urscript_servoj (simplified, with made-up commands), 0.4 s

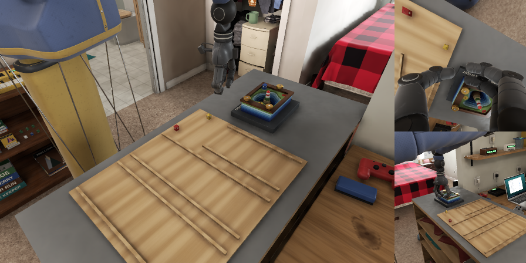R joints 98 17 -110 107 -70 1 86, 678 40 977, 1 1 -100, -5 100 1, 19, tips 0 -22 159, 15 20 160, -15 20 160. Torso joints 808. Camera 953 -728 1438, -35 69 -63, 91 42 -4
servoj([1.7133, 0.2916, -1.9263, 1.8644, -1.2198, 0.0228, 1.5061])
rq_move(222)
set_thumb([0.000, -0.022, 0.159])
set_index([0.015, 0.020, 0.160])
set_middle([-0.015, 0.020, 0.160])
set_torso([0.808])

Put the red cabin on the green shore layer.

servoj([1.7377, 0.4690, -1.9677, 2.0939, -1.2151, -0.0341, 2.0533])
